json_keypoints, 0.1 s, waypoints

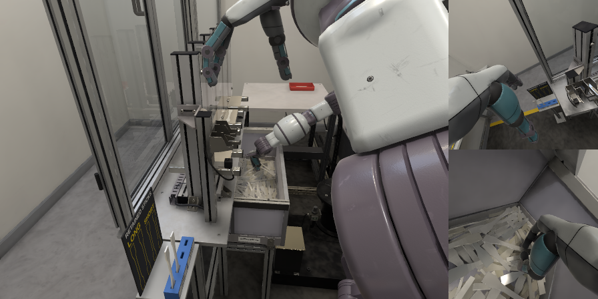R 695 -481 49, -8 -6 -100, 62 -78 0, 0, tips 24 44 134, 27 70 136, 9 55 81. L 439 335 851, 0 0 -100, -88 -47 0, 119, tips 21 14 152, 30 -130 154, 6 -130 154. Base. Camera 252 825 984, 39 -77 -50, -90 -43 -3
{"right": {"points": [704.0, -474.0, 168.3, 688.3, -473.2, 49.0, 700.7, -488.8, 48.9], "thumb": [23.9, 43.6, 133.5], "index": [27.1, 69.9, 135.7], "middle": [8.7, 55.1, 81.5]}, "left": {"points": [438.3, 335.1, 971.4, 377.4, 302.3, 851.3, 500.0, 367.8, 851.6], "thumb": [21.4, 13.7, 151.9], "index": [29.9, -129.6, 153.6], "middle": [5.8, -130.1, 154.5]}, "base": [0.0, 0.0, 0.000]}

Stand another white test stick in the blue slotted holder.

{"right": {"points": [689.2, -472.9, 201.0, 672.9, -471.8, 81.7, 685.4, -487.5, 81.5], "thumb": [24.4, 46.5, 132.4], "index": [28.1, 67.0, 133.8], "middle": [8.6, 55.0, 82.1]}, "left": {"points": [438.4, 334.7, 971.8, 377.6, 301.9, 851.5, 500.2, 367.5, 852.0]}, "base": [0.3, -0.2, 0.000]}
